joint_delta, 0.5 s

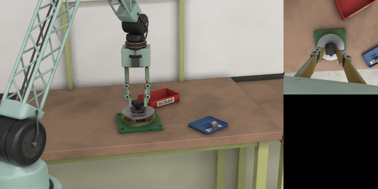R joints -1 33 106 0 41 -26, 762 17 111, 0 0 -100, 45 -89 0, 52. Torso joints 226. Base. Camera -859 -988 871, 80 48 -36, 51 -86 -3

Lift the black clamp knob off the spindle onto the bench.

R500499499502502018491 B500500500
